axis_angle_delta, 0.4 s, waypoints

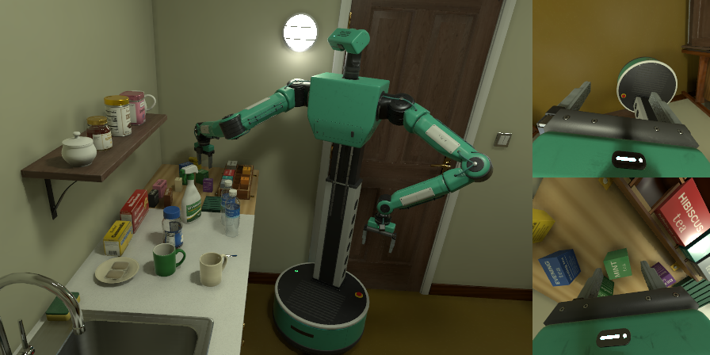R 234 -703 1011, -4 1 -100, 12 99 0, 71. L 290 299 882, 0 0 -100, 0 -100 0, 110. Base. Camera 1778 488 1804, -81 -42 -41, -48 87 6

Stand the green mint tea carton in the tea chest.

right position: 1.1 -1.2 -1.3; rotation: -0.11 -0.49 0.86 4.1
left position: 0.0 0.0 0.0
base: 0.0 0.0 0.0
